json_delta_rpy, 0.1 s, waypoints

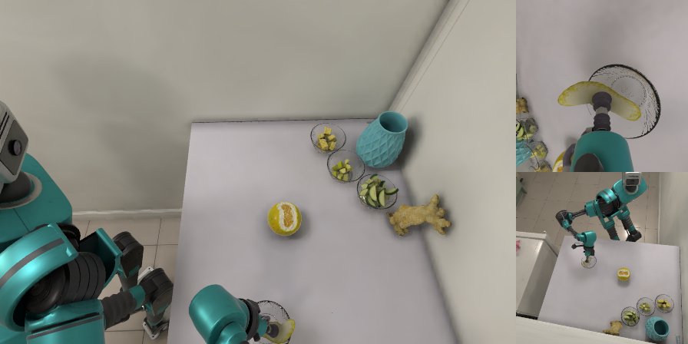R 268 -499 70, 29 -48 -83, -87 22 -44, 0. Camera 233 -491 737, 37 35 -86, 69 -73 0

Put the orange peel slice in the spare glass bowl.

{"arm": {"position": {"x": 2.4, "y": -1.6, "z": -26.1}, "rotation": {"roll": 0.1, "pitch": -0.1, "yaw": 0.1}}}
